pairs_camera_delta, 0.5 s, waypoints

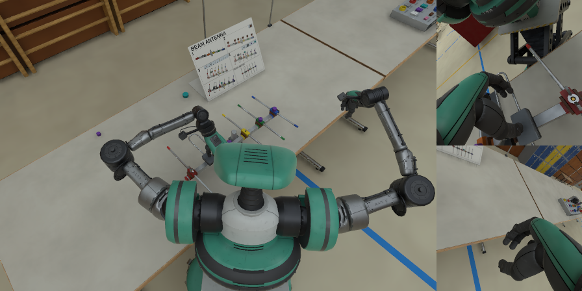R 530 -139 1224, 2 59 81, 6 -81 58, 27, tips 15 26 124, 24 68 125, 6 68 125, -10 40 66, -22 39 60. L -12 62 1213, -2 55 84, -68 -63 39, 58, tips 14 -11 125, 24 -83 125, 6 -83 125, -10 -40 66, -21 -39 59. Base. Camera 1157, -2 -59 -81

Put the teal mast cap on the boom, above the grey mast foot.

R: position x=-1 y=-1 z=+2 rotation rx=-0.1 ry=+0.0 rz=+0.0 grip=-1 thumb thumb_x=+0 thumb_y=+0 thumb_z=+0 index index_x=+0 index_y=+0 index_z=+0 middle middle_x=+0 middle_y=+0 middle_z=+0 ring ring_x=+0 ring_y=+0 ring_z=+0 little little_x=+1 little_y=+0 little_z=+0 | L: position x=-17 y=-19 z=-13 rotation rx=-0.9 ry=-1.9 rz=-3.6 grip=-8 thumb thumb_x=+0 thumb_y=-3 thumb_z=+0 index index_x=+0 index_y=+5 index_z=+0 middle middle_x=+0 middle_y=+5 middle_z=+0 ring ring_x=+0 ring_y=+0 ring_z=+0 little little_x=+0 little_y=+0 little_z=-1 | base forward=+0 left=+0 turn_left=+0.0
